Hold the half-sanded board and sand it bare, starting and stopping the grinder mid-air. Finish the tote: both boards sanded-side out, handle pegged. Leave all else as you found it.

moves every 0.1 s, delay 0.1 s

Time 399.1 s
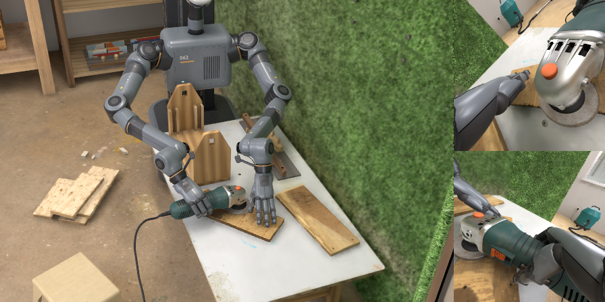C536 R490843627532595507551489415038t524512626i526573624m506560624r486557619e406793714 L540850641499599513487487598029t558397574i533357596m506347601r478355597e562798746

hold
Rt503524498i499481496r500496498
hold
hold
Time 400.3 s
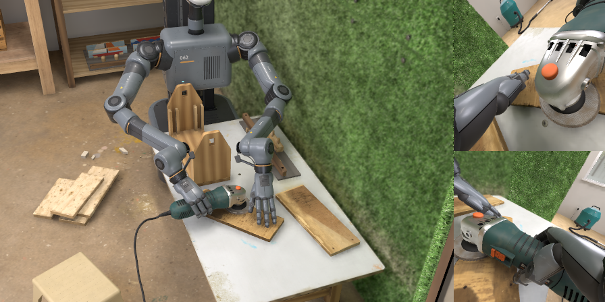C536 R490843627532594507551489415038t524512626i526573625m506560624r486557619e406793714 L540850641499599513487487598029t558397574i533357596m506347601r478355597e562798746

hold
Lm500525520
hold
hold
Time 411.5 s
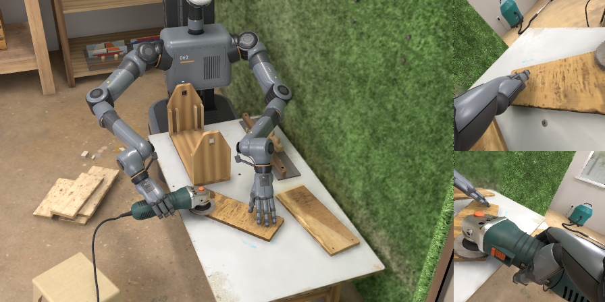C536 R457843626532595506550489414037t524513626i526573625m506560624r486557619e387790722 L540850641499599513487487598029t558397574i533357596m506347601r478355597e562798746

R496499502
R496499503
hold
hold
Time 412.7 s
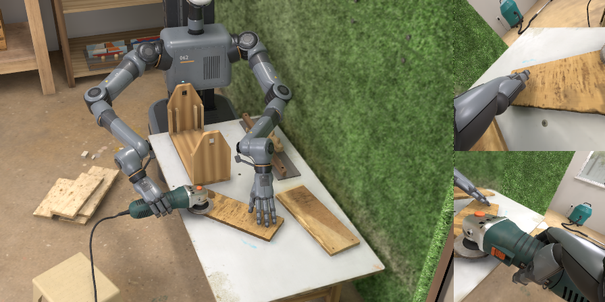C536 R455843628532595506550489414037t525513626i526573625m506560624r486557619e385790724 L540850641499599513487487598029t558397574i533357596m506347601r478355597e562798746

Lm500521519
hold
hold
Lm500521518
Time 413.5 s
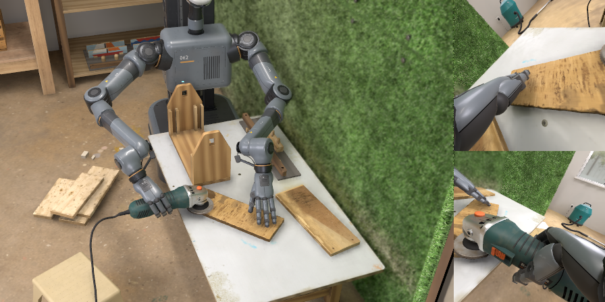C536 R455843628532595506550489414037t525513626i526573625m506560624r486557619e385790724 L540850641499599513487487598029t558397574i533357596m506347602r478355597e562798746

hold
hold
hold
hold
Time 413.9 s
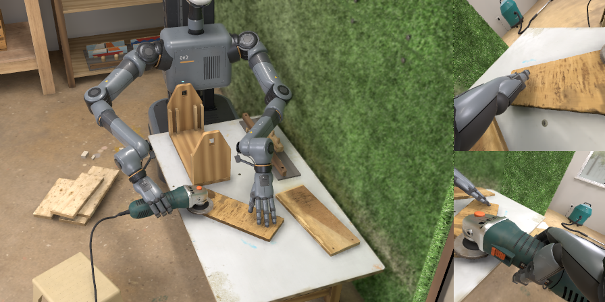C536 R455843628532595506550489414037t525513626i526573625m506560624r486557619e385790724 L540850641499599513487487598029t558397574i533357596m506347602r478355597e562798746

Lm500521517
hold
hold
hold
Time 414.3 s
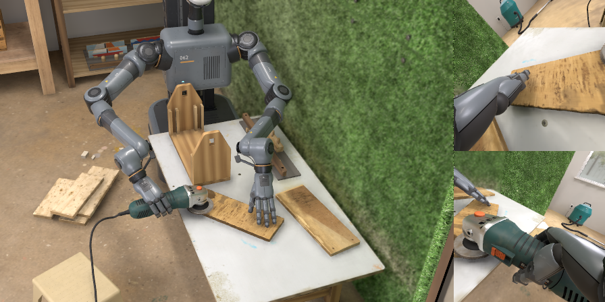C536 R455843628532595506550489414037t525513626i526573625m506560624r486557619e385790724 L540850641499599513487487598029t558397574i533357596m506347601r478355597e562798746

hold
hold
Lm500522518
hold
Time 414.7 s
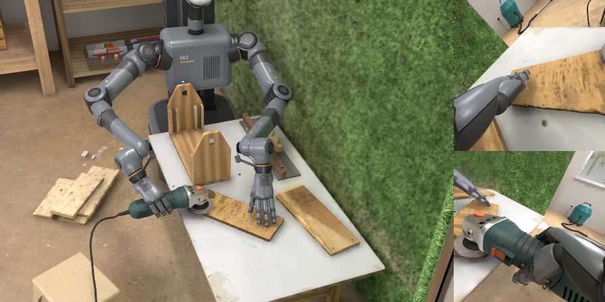C536 R455843628532595506550489414037t525513626i526573625m506560624r486557619e385790724 L540850641499599513487487598029t558397574i533357596m506347601r478355597e562798746

Lm500522519
hold
hold
hold
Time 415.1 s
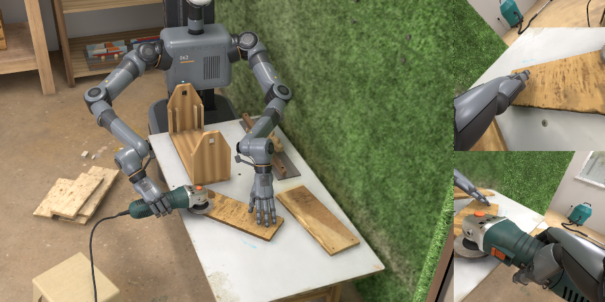C536 R455843628532595506550489414037t525513626i526573625m506560624r486557619e385790724 L540850641499599513487487598029t558397574i533357596m506347601r478355597e562798746

hold
hold
hold
Lm500522519
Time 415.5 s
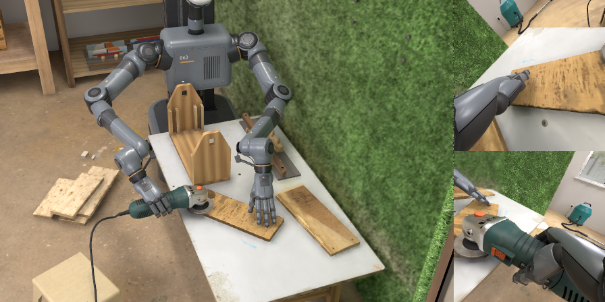C536 R455843628532595506550489414037t525513626i526573625m506560624r486557619e385790724 L540850641499599513487487598029t558397574i533357596m506347601r478355597e562798746

Rt498524498i500482496
R501500501i500482496
R502500502i500482496
R502500504i500482496
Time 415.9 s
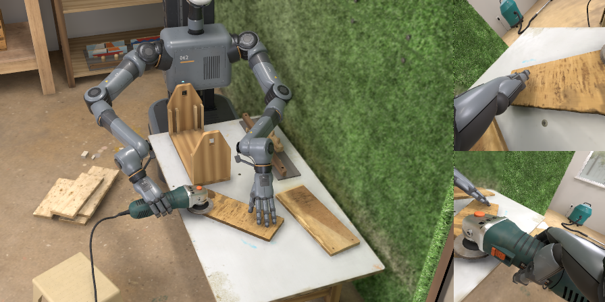C536 R455843628532595506550489414037t524513626i526573625m506560624r486557619e385790724 L540850641499599513487487598029t558397574i533357596m506347601r478355597e562798746

R502499504i500482496
R502499504i500482496
R502500504i500482496
R503500504i500482496
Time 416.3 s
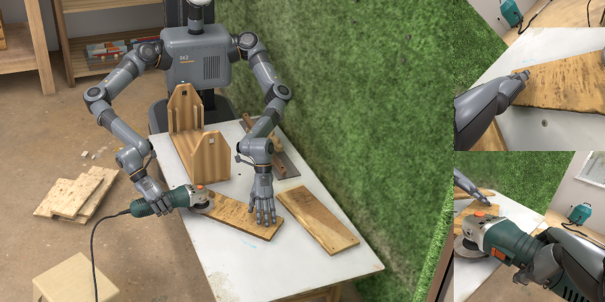C536 R456843629532595506550489414037t524513626i526573625m506560624r486557619e384790724 L540850641499599513487487598029t558397574i533357596m506347601r478355597e562798746

R502500503i500482496
R502500503i500482496
R502500504t499524498i500482496
R503500504i500482496
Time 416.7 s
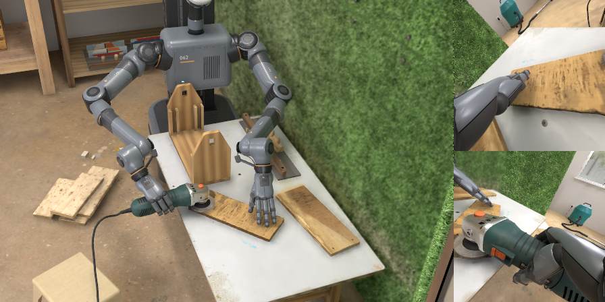C536 R456843630532595506550488414037t524513626i526573625m506560624r486557619e384790725 L540850641499599513487487598029t558397574i533357596m506347601r478355597e562798746

R502500504i500482496
R501500504i500482496
R501499504i500482496
R502499504i500482496
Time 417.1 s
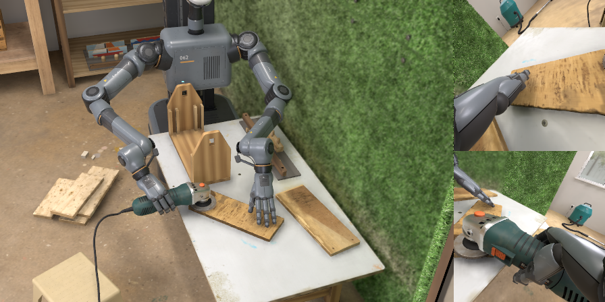C536 R457843632532595506550488414037t524513626i526573625m506560624r486557619e383790725 L540850641499599513487487598029t558397574i533357596m506347601r478355597e562798746

R502500503i500482496
R502500503i500482496
R502500504i500482496
R502499504t500524498i500482496e498496500
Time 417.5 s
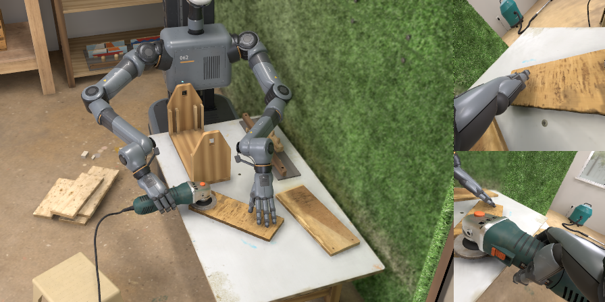C536 R458843633532595506550488414037t524513626i526573625m506560624r486557619e382790726 L540850641499599513487487598029t558397574i533357596m506347601r478355597e562798746

R502499503i500482496e498495500
R502500503i500482496
R502500503i500482496
R502500504i500482496
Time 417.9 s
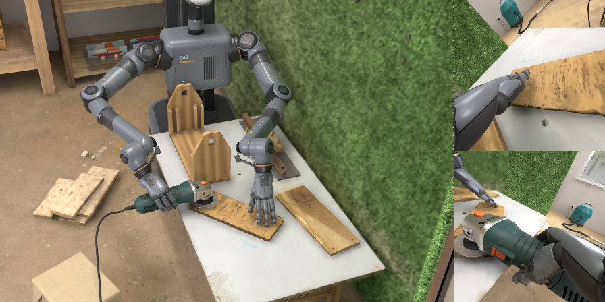C536 R459843635532595506550488414037t524513626i526573625m506560624r486557619e381789726 L540850641499599513487487598029t558397574i533357596m506347601r478355597e562798746

R502499504i500482496m500491496 Lm500521519
R502499504i500482496
R502500503i500482496
R502500503i500482496 Lm500520518
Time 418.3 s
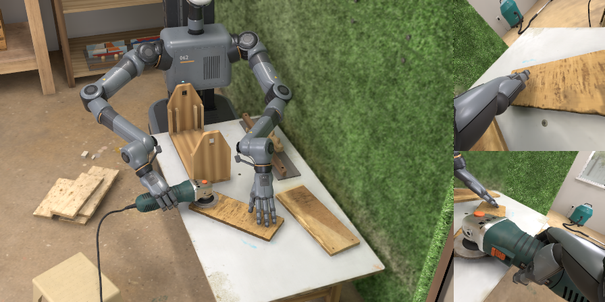C536 R460843636532595506550488414037t524513626i526573624m506560624r486557619e381789727 L540850641499599513487487598029t558397574i533357596m506347602r478355597e562798746

R502500504i500482496
R502500504i500482496
R502499503i500482496
R502500503i500482496
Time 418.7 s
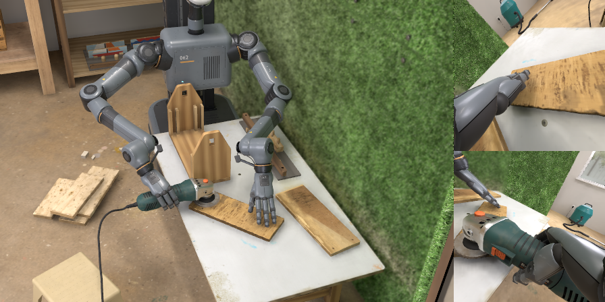C536 R460843638532595506550488414037t525513626i526573624m506560624r486557619e380789727 L540850641499599513487487598029t558397574i533357596m506347602r478355597e563798746

R502500504i500482496
R502500504i500482496
R502499504i500482496
R502499503i500482496
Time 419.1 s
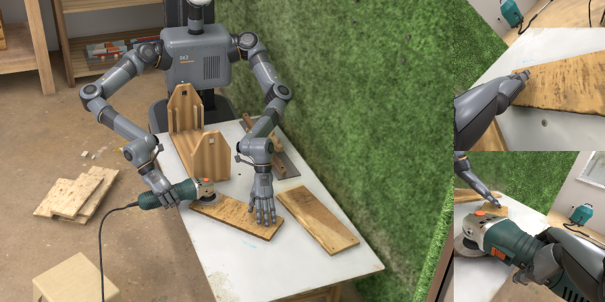C536 R461844639532595506550488414037t525513626i526573624m506560624r486557619e380789728 L540850641499599513487487598029t558397574i533357596m506347602r478355597e563798746

R502500503t499524498i500482496 Lm500520517
R502500503i500482496
R502499503i500482496
R503499503i500482497
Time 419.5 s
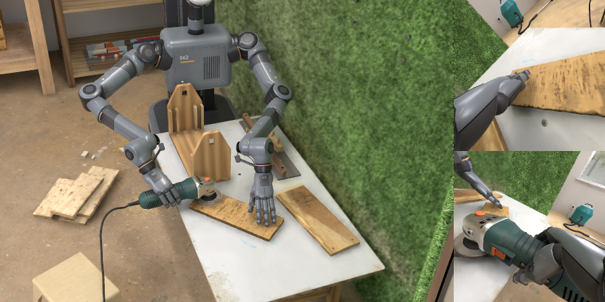C536 R462843640532595506550488414037t525513626i526573624m506560624r486557619e379789728 L540850641499599513487487598029t558397574i533357596m506347602r478355597e563798746

R503500502i500482497 Lm500521517
R504500501i500482496
R504499500i500482496
R504500499i500482496 Lm500520516
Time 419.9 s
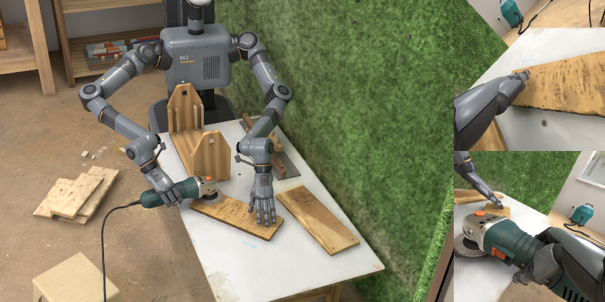C536 R463843641532595506550488414037t524513626i526574625m506560624r486557619e379790728 L540850641499599513487487598029t558397574i533357596m506348602r478355597e562798746

R504500499i500482496
R504499498i500482496 Lm500521517
R504499499i500482496 Lm500519517
R504500499i500482496
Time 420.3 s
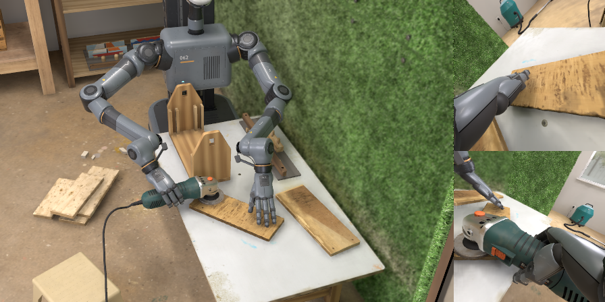C536 R464843641532595506550489414037t524513626i526573625m506560624r486557619e380790728 L540850641499599513487487598028t558397574i533357596m506348602r478355597e562798746

R504499498i500482496
R504499498i500482496 Lm500521518
R504499498i500482496 Lm500520517
R504500498i500482496
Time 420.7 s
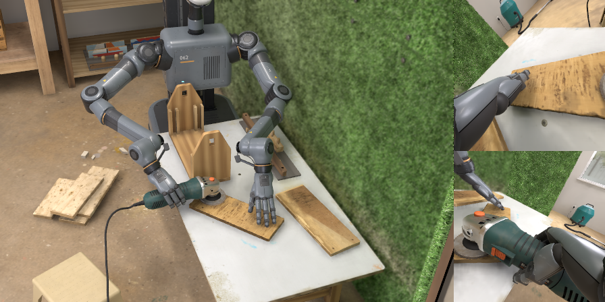C536 R466843640532595506550489414037t524513626i526573625m506560624r486557619e382791727 L540850641499599513487487598029t558397574i533357596m506348602r478355597e562798746

R504500499i500482496
R503499498i500482497 Lm500520517
R503499498i500482497
R504500498i500482496
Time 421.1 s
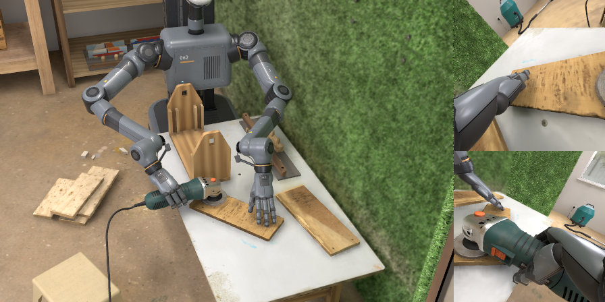C536 R467843639532595506550489414037t524513626i526573625m506560624r486557619e383791726 L540850641499599513487487598028t558397574i533357596m506348602r478355597e562798746

R504500498i500482496
R504500498i500482496
R504499498i500482496
R504499498i500482496
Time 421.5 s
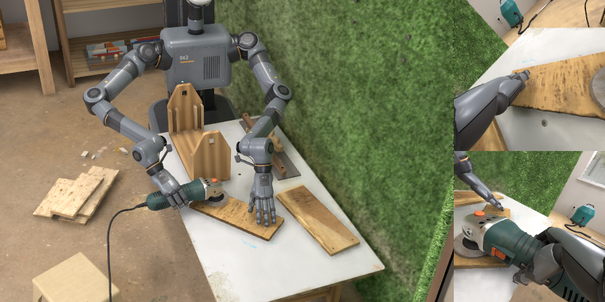C536 R469844638532595506550489414037t524513626i526573625m506560624r486557619e384792725 L540850641499599513487487598028t558397574i533357596m506348602r478355597e562798746

R504499499i500482496 Lm500519517
R504499498i500482496
R504500498i500482496
R504499498i500483497 Lm500518517
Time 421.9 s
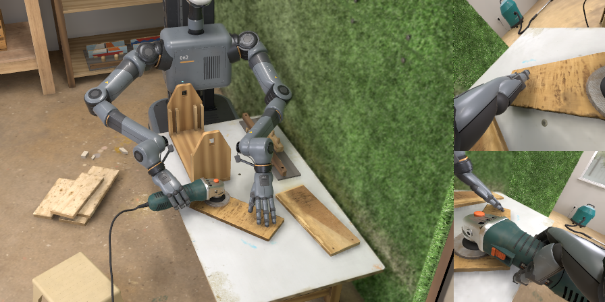C536 R470843638532595506550489414037t524513626i526573625m506560624r486557619e385792724 L540850641499599513487487598029t558397574i533357596m506348602r478355597e563798746

R504499498i500483497
R504499498t500524498i500483496 Lm500518516
R504499498i500482496 Lm500520517
R504500498i500482496
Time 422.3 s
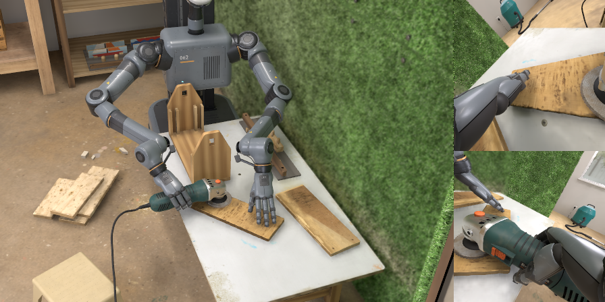C536 R472843637532595506550489414037t524513626i526574625m506560624r486557619e387792723 L540850641499599512487488598029t558397574i533357596m506348603r478355597e563798746

R504499498i500483497 Lm500519516
R503499498i500482497 Lm500517515
R504499498i500482497
R504499498i500482496
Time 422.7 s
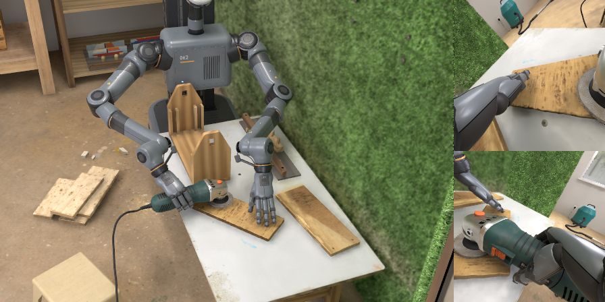C536 R473844636532595506550489414037t525513626i526574625m506560624r486557619e388793723 L540850641499599512487488598028t558397574i533357596m506348603r478355597e563798746

R505500499i500482496 Lm500517514
R504499498i500482496 Lm500516514
R503499498i500482496
R503499498i500482496
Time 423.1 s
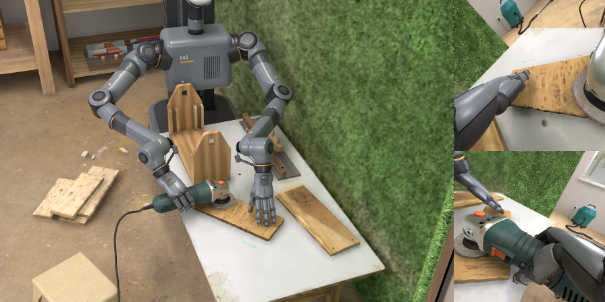C536 R475843635532595506550489414037t524513626i526573625m506560624r486557619e389793722 L540850641499599512487487598029t558397574i533357596m506348602r478355597e563798746

R504499498i500482496
R504500498i500482496 Lm500516514
R504499498i500483496
Ri500482496
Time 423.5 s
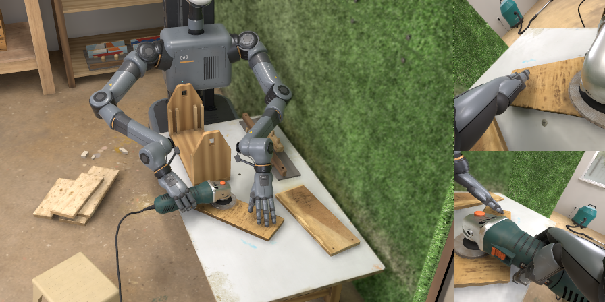C536 R476844635532595506550489414037t524513626i526573625m506560624r486557619e391793721 L540850641499599513487487598029t558397574i533357596m506348602r478355597e563798746

Ri500483496
Ri500483497 Lm500516515
Ri500482497
Ri500483497
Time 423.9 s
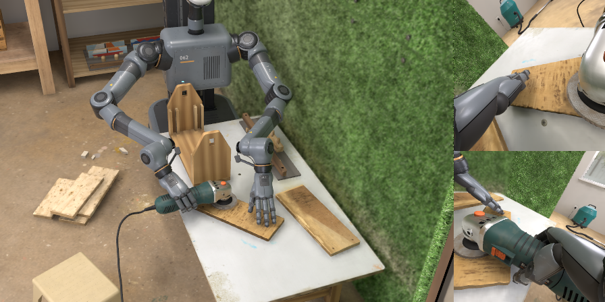C536 R477844634532595506550489414037t524513626i526573624m506560624r486557619e391793721 L540850641499599513487487598029t558397574i533357596m506347601r478355597e563798746

Ri500482496 Lm500516515
R501499499i500482496
R502499498i500482496
R504499498i500482496
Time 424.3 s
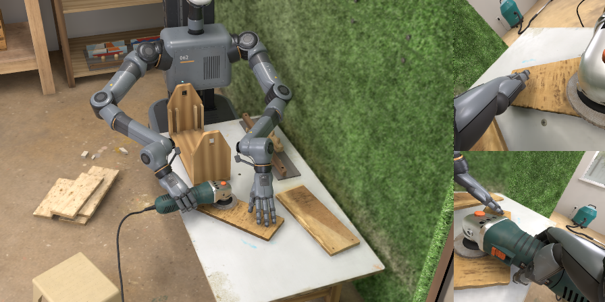C536 R477843634532595506550489414037t525513626i526573625m506560624r486557619e391793721 L540850641499599513487487598029t558397574i533357596m506347601r478355597e563798746

R504499498i500482496
R504499499i500482496
R504499498i500483496r500496498
R504499498i500482496
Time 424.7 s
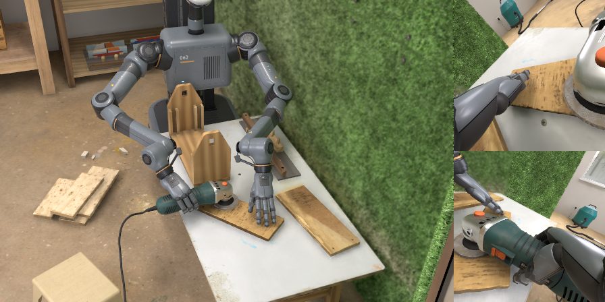C536 R478843634532595506550489414037t524513626i526573625m506560624r486557619e393793720 L540850641499599513487487598029t558397574i533357596m506347601r478355597e563798746

R504500498i500483496
R503499498i500483497r500497499
R503499498i500483497
R504499498i500482497
